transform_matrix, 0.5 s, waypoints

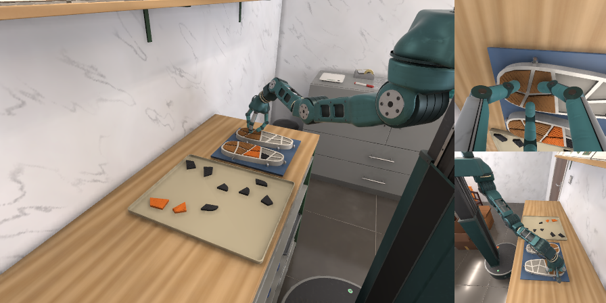R 412 -564 57, 21 5 -98, -66 75 -10, 39, tips 0 -29 152, 21 12 151, -26 15 152. Base. Camera 416 602 622, 9 -85 -51, -99 -11 1
matrix: -0.724 -0.658 0.208 0.412 -0.664 0.746 0.046 -0.564 -0.185 -0.104 -0.977 0.057; gripper: 0.039; thumb: 0.000 -0.029 0.152; index: 0.021 0.012 0.151; middle: -0.026 0.015 0.152
base: 0.000 0.000 0.000

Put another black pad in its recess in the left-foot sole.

matrix: -0.523 -0.845 0.111 0.439 -0.840 0.533 0.101 -0.517 -0.145 -0.041 -0.989 0.090; gripper: 0.054; thumb: 0.000 -0.033 0.153; index: 0.031 0.018 0.154; middle: -0.029 0.017 0.152
